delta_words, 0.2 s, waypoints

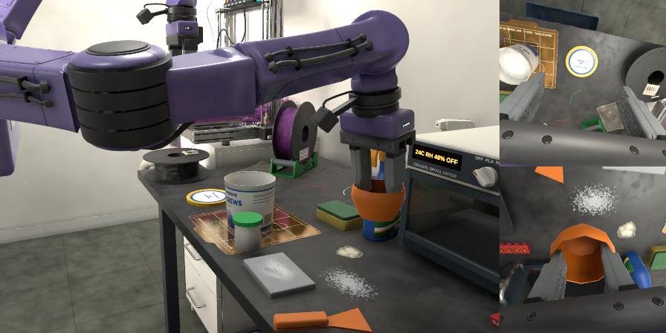R 194 200 610, 15 98 10, -61 1 80, 45. L -154 60 1011, 0 100 0, -44 0 90, 94. Camera 369, 0 26 97, 100 0 0

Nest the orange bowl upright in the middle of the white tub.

R left 42 up 3 away 57 ccw 4 tipleft 1 open 3 L right 0
